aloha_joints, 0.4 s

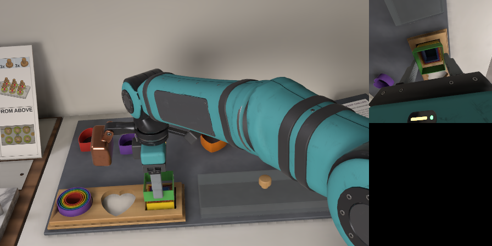R joints -23 -3 114 0 69 -60, 563 213 81, 0 0 -100, -99 13 0, 64. Camera -168 233 734, 82 -10 -57, -16 -99 -6
[-0.400, -0.054, 1.982, 0.002, 1.210, -1.041, 0.58]

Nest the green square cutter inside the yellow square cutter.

[-0.398, -0.049, 1.995, 0.002, 1.192, -1.042, 0.50]
